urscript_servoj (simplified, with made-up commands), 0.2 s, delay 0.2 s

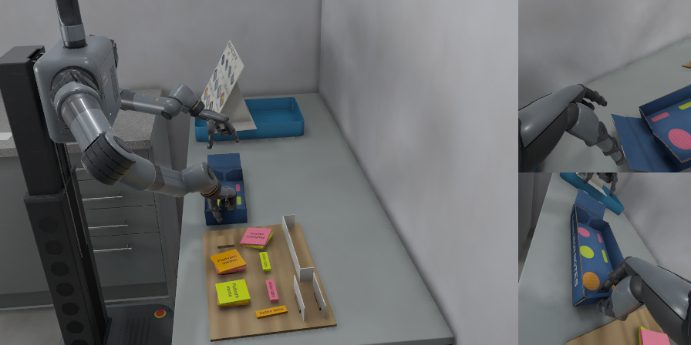R joints 42 75 -89 122 24 -21 39, 430 -149 30, 1 0 -100, 61 79 1, 0, tips 14 33 123, 24 50 123, 6 44 64, -13 42 59. L joints -20 46 -23 135 5 -50 56, 449 206 120, 19 -26 -95, -98 -7 -17, 59, tips 17 5 124, 28 -97 126, 6 -44 75, -13 -41 67. Torso joints 770. Base. Camera 454 -1511 909, 6 88 -47, 100 -9 -3
right: servoj([0.7255, 1.3122, -1.5540, 2.1292, 0.4150, -0.3741, 0.6785])
right: rq_move(255)
right: set_thumb([0.014, 0.033, 0.123])
right: set_index([0.024, 0.050, 0.123])
right: set_middle([0.006, 0.044, 0.064])
right: set_ring([-0.013, 0.042, 0.059])
left: servoj([-0.3414, 0.8095, -0.3976, 2.3530, 0.0947, -0.8707, 0.9719])
left: rq_move(99)
left: set_thumb([0.017, 0.005, 0.124])
left: set_index([0.028, -0.097, 0.126])
left: set_middle([0.006, -0.044, 0.075])
left: set_ring([-0.013, -0.041, 0.067])
set_torso([0.770])
set_base([0.000, 0.000, 0.0000])

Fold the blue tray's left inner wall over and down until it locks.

right: servoj([0.7350, 1.3002, -1.5697, 2.1067, 0.4395, -0.3658, 0.6681])
right: set_thumb([0.017, 0.037, 0.122])
right: set_index([0.024, 0.047, 0.122])
right: set_middle([0.006, 0.044, 0.066])
left: servoj([-0.4118, 0.7448, -0.3658, 2.1830, 0.1499, -0.5792, 0.9381])
left: rq_move(113)
left: set_thumb([0.017, 0.001, 0.124])
left: set_index([0.028, -0.091, 0.126])
left: set_middle([0.006, -0.043, 0.075])
set_base([0.000, 0.000, -0.0001])
